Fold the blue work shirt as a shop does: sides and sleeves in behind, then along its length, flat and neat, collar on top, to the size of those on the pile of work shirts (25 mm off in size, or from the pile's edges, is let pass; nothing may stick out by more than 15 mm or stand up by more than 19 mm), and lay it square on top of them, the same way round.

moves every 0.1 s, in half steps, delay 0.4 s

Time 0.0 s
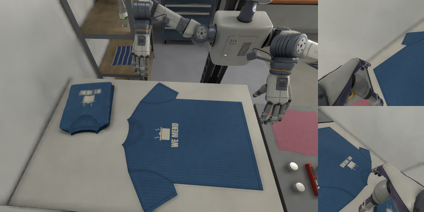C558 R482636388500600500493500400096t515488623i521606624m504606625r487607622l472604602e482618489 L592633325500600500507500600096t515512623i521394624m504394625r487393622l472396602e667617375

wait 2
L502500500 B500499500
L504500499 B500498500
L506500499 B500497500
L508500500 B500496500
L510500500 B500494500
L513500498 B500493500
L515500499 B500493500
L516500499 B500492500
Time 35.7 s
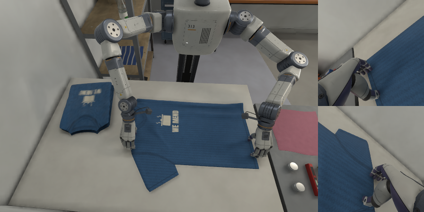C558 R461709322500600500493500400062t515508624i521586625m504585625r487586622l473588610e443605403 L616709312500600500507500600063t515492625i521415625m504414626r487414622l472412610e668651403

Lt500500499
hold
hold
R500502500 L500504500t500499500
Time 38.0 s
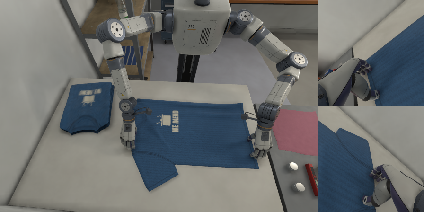C558 R461710323500600500493500400058t515510624i521583625m504584625r487580622l473581610e446603402 L616710312500600499507501600062t515492624i521415625m504415625r487414622l472412610e668651403

Rt500501500i500498500m500498500l500498500 Li500499500m500499501
Rr500498500l500498500
R500496498 Lt500499501
R500484498l500499500e504486503
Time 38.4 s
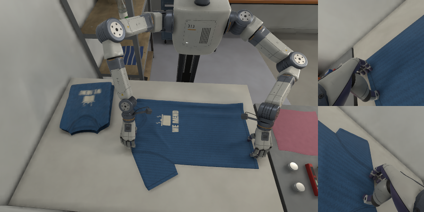C558 R461710323500600500493500400051t515513624i521579625m504580625r488575622l473577609e446603402 L616710312500600499507501600062t515492624i521415626m504415625r487414622l472412610e668651403

R500468498t500501500i500499500m500499500r500499500l500499500e500478508
R502450500t500494500i500508500m500507500r500513500l500511500e490472520 Li500499499
R503440505t500494500e477472532 Lt500498500m500501500r500505500l500505500
R503432507l501508500e467478540 Lt501494500i500502500m500502500l500505500
R502428513l500503500e467476544 Lt501489499i500505500m500504499l500504499
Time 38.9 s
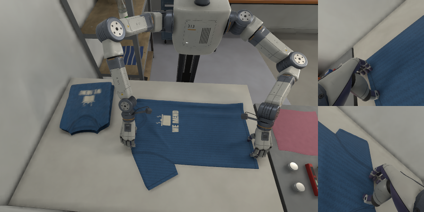C558 R461709323500600500493500400049t515514624i521577625m504578625r488573622l472575609e446601402 L616710312500600499507501600062t515492625i521415626m504415625r487414622l472412610e668651403

R502428519l500502500e466478548 Lt501492499i500504500m500503500r500502500
R505428524e465484550 Li500503500m500504500r500504500l500502498
R505438527e472482547 Lt500498500i500503500m500504500r500505500l500503499
R503444527 Lt500499500r500505500l500504500
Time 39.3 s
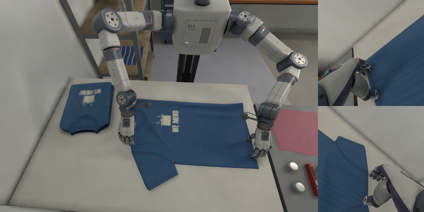C558 R461696324500600500493500400061t515508624i521585625m504585625r488585622l473586609e441596409 L616710312500600499507501600061t515491625i521415625m504415625r487418622l473418611e668651403

R502456521
R501470516 Lm500502500r500503500l500502500
hold
hold
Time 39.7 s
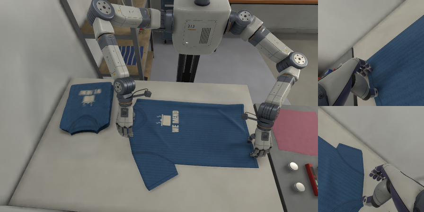C558 R462681329500600500493500400062t515508624i521585625m504585625r488586622l472588609e434591419 L616710312500600499507501600050t516484624i521419625m504419625r487422622l473421609e668651403

R500502498 Ll500501500
Lt499500500
hold
R498498500
